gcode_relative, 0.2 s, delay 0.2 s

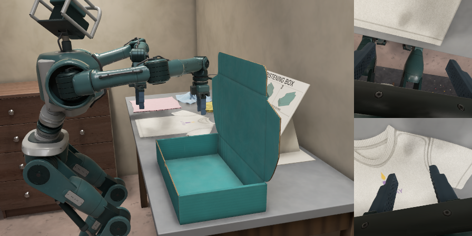R 573 -63 79, 0 0 -100, 1 -100 0, 50. L 305 -31 126, -6 -9 -99, 3 -100 9, 110. Base. Camera 187 -1486 497, 18 94 -29, 98 -20 -4

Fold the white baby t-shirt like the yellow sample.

T2 G91 G1 X0.0 Y1.0 Z-2.3 A1.3 B-1.0 C0.2 S110.0
